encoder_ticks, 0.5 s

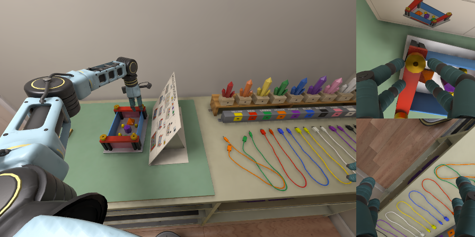R joints -25 118 31 107 115 -85 -46, 431 -339 274, 0 0 -100, 24 97 0, 112, tips 19 -66 131, 19 66 131, -19 66 131, -19 -66 131. L joints 90 57 -101 55 96 -81 38, 544 491 118, 0 0 -100, -76 -65 0, 31, tips 19 24 131, 19 -24 131, -19 -23 131, -19 23 131. Torso joints 700. Base. Head 27 45. Camera 126 37 603, 63 32 -71, 45 -89 0
1763,3396,2402,3271,3362,1078,1525,112,19,-66,131,19,66,131,-19,66,131,-19,-66,131,3076,2697,896,2679,3144,1127,2486,31,19,24,131,19,-24,131,-19,-23,131,-19,23,131,700,0,0,2048,2352,2560

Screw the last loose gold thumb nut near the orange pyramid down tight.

1763,3396,2401,3271,3361,1080,1525,112,19,-66,131,19,66,131,-19,66,131,-19,-66,131,3081,2716,892,2752,3134,1130,3334,31,19,24,131,19,-24,131,-19,-23,131,-19,23,131,701,0,0,2048,2352,2560
